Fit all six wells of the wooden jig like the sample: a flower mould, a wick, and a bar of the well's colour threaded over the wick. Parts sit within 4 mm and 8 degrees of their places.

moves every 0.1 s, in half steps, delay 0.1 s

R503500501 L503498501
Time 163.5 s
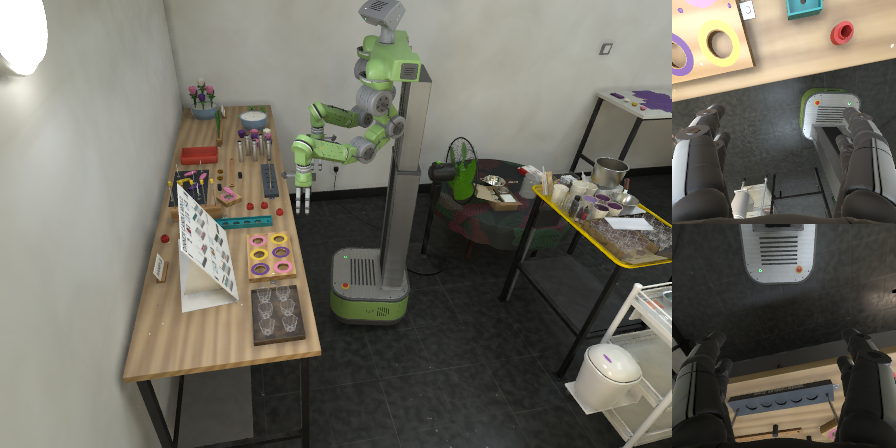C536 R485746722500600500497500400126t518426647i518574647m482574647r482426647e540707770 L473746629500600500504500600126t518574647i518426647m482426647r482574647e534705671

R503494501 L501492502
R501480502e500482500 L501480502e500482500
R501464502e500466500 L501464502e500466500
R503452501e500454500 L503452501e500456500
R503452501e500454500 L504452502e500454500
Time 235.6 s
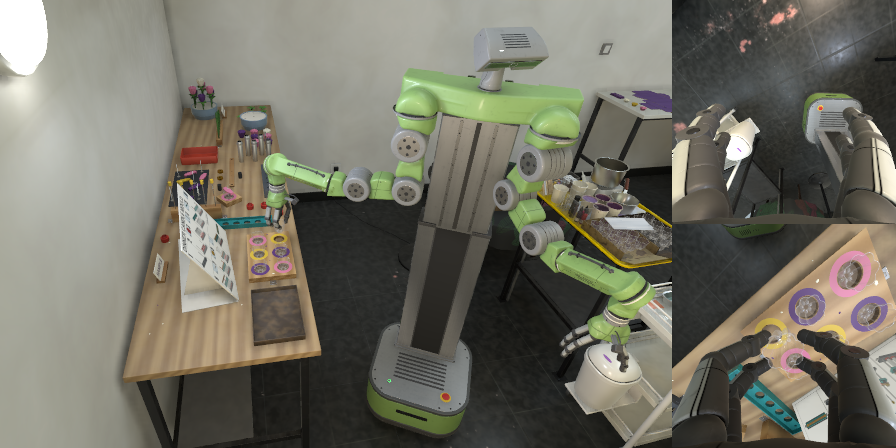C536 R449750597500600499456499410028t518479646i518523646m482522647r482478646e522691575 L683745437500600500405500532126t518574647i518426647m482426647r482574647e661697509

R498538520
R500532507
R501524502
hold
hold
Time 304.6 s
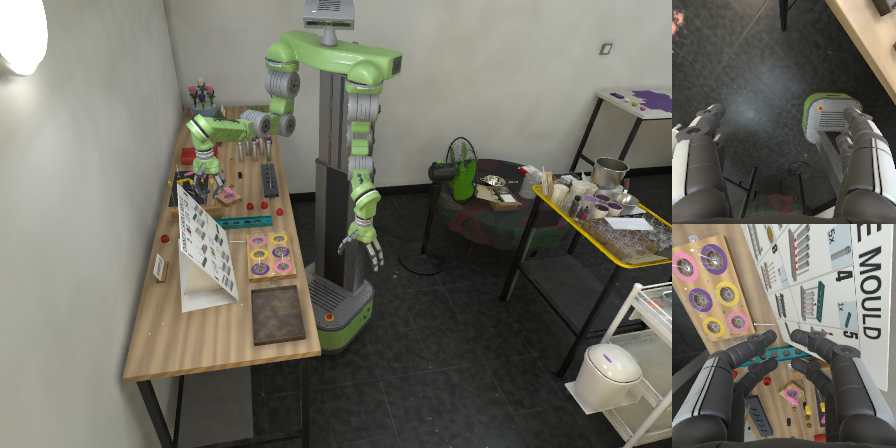C536 R385710592500600500400500500015t518485647i518516646m482516646r482484646e423669656 L527745539500600500420500560126t518574647i518426647m482426647r482574647e528698615

R420454562e460476511
R420464569
R421476575500502500500
R424488580
R429502585
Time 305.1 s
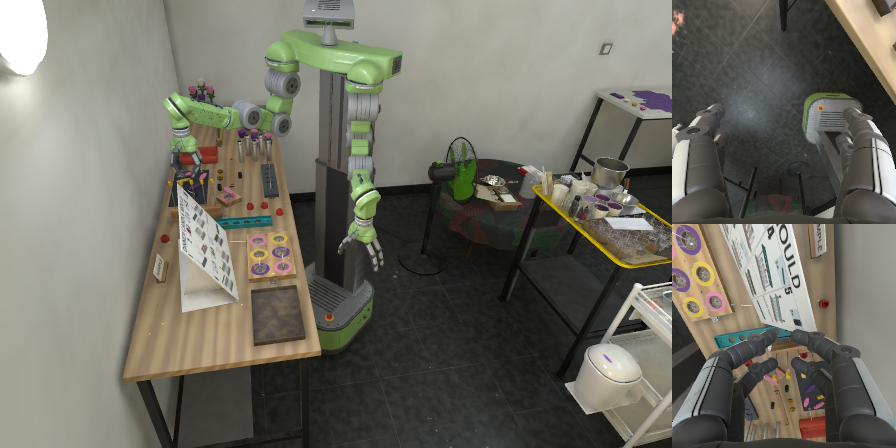C536 R363700609500600500400500501015t518485647i518516646m482516646r482484646e413664662 L527745539500600500420500560126t518574647i518426647m482426647r482574647e528698615

R434516586
R439528588
R444536592
R450538593
R455538595501502502500
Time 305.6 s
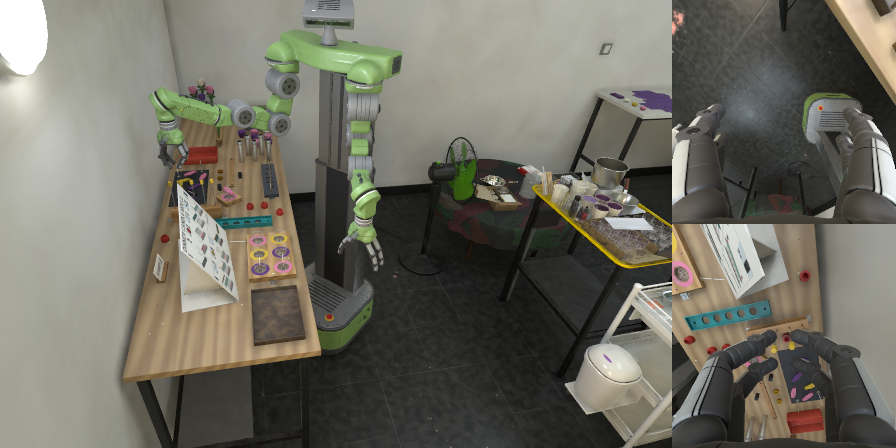C536 R346707633501600500400501501015t518485647i518516646m482516646r482484646e407671672 L526745539500600500420500560126t518574647i518426647m482426647r482574647e528698615

R459536597
R464536599e490526538
R469538598e491522537
R472538601e495518540
R475536602
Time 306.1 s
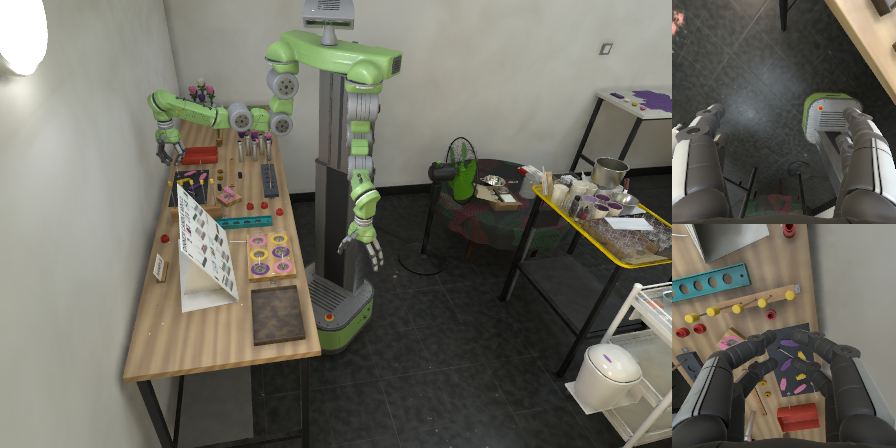C536 R335717659500600500400500502015t518485647i518516646m482516646r482484646e405677683 L526745539500600500420500560126t518574647i518426647m482426647r482574647e528698615

R481534603
R486538605
R489538605
R493536605503502501500
R498536605
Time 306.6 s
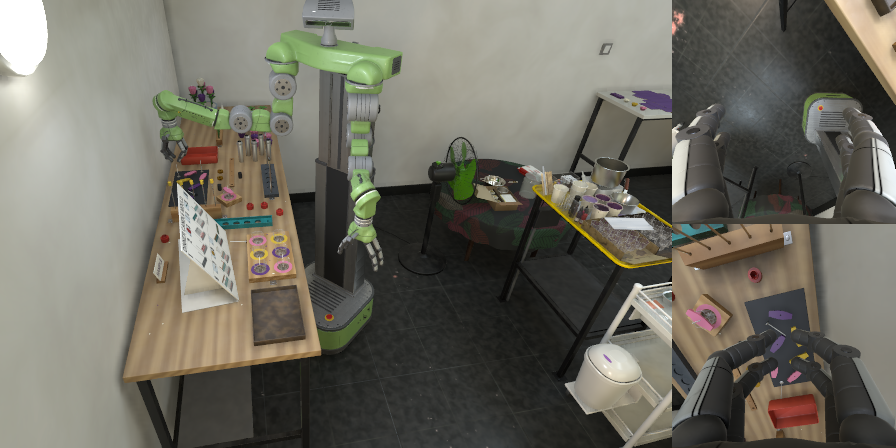C536 R330727687500600500400500502015t518485647i518516646m482516646r482484646e404685694 L526745539500600500420500560126t518574647i518426647m482426647r482574647e528698615

R499538604
R504538604
R507536604
R511536604
R514536605
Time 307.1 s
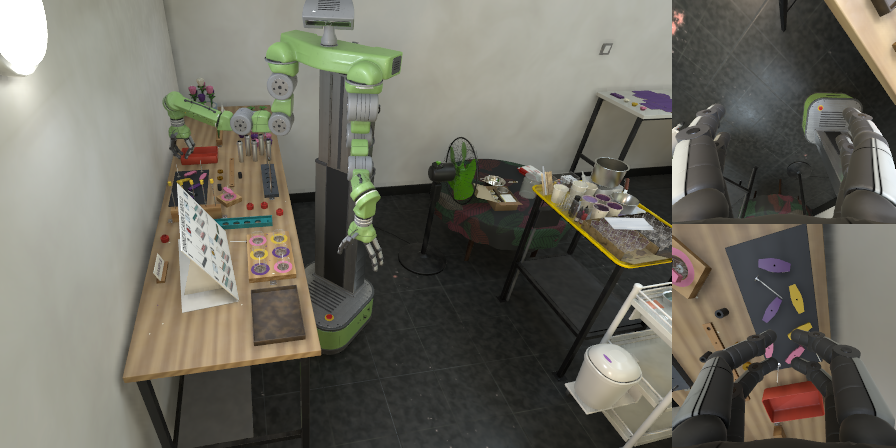C536 R330738715500600500400500503015t518485647i518516646m482516646r482484646e404691705 L526745539500600500420500560126t518574647i518426647m482426647r482574647e528698615

R516534601
R518534596500502500500
R517532587
R518526575
R516524560
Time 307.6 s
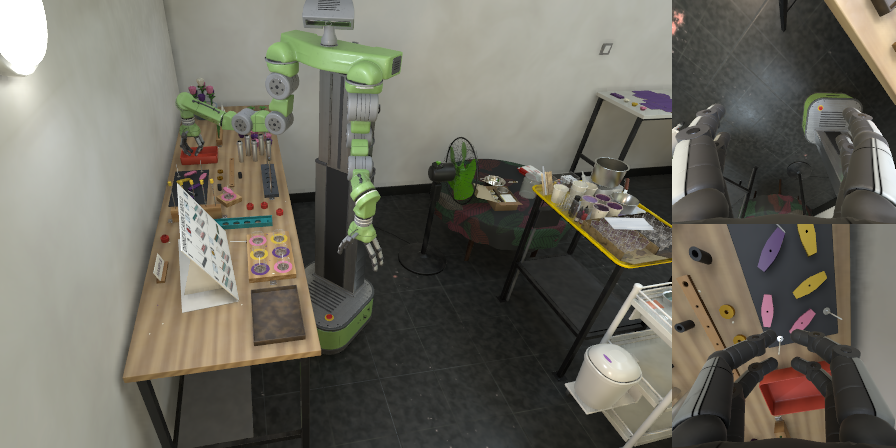C536 R333748740501600499400501503015t518485647i518516646m482516646r482484646e404695715 L526745539500600500420500560126t518574647i518426647m482426647r482574647e528698615

R512524546
R511522535
R508518523
R506512510
R505504504
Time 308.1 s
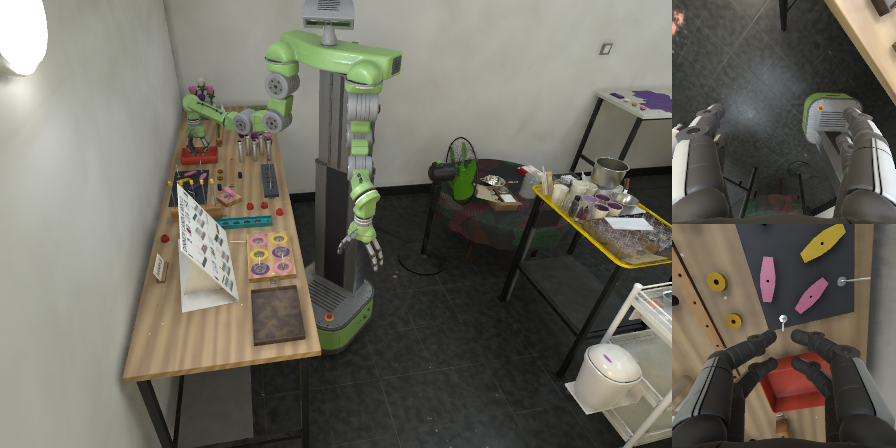C536 R335754751501600500400501504015t518485647i518516646m482516646r482484646e405697718 L526745539500600500420500560126t518574647i518426647m482426647r482574647e528698615

R503500501
hold
hold
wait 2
R504498500
Re502516496
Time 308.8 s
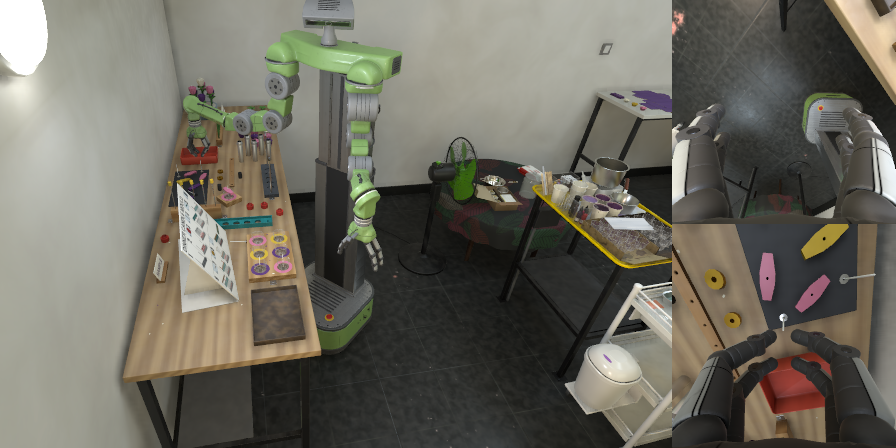C536 R336754751500600500400500504015t518485647i518516646m482516646r482484646e405697718 L526745539500600500420500560126t518574647i518426647m482426647r482574647e528698615

R504498500
hold
hold
R503508501
R501518502
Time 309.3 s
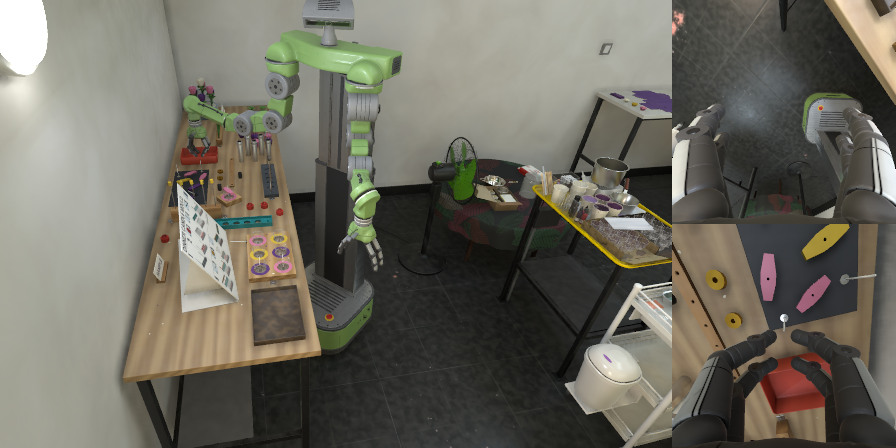C536 R336755751500600500400500504015t518485647i518516646m482516646r482484646e405698718 L526745539500600500420500560126t518574647i518426647m482426647r482574647e528698615

R502526503
R502528503
R503524501
R503516501
R503508501
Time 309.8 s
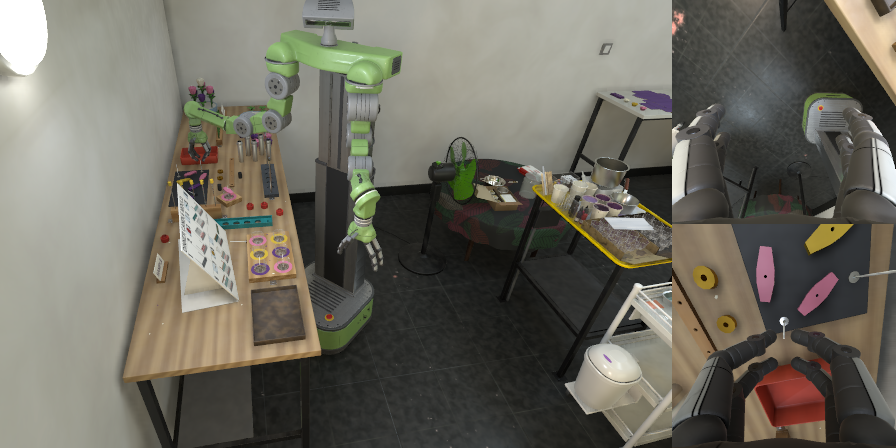C536 R336762751500600500400500504015t518485647i518516646m482516646r482484646e405701718 L526745539500600500420500560126t518574647i518426647m482426647r482574647e528698615

R503502501
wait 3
Rt500505500i500496500m500496500r500504500
hold
R501500502t500505500i500496500r500504500
Rt500505500i500495500m500496500r500504500
